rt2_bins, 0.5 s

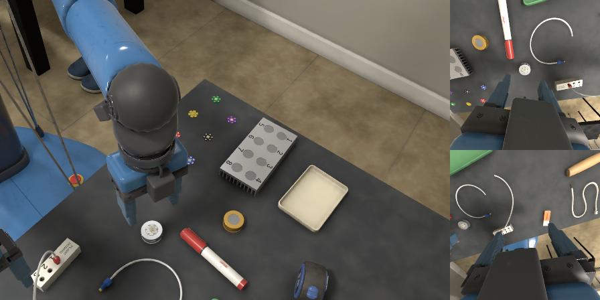R 614 -204 156, 0 0 -100, 0 -100 0, 94. L 614 41 103, 0 0 -100, -20 -98 0, 60. Camera 893 -165 678, -38 49 -78, 71 70 10

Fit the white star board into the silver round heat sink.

0 128 128 128 128 128 128 0 128 128 131 128 128 128 94
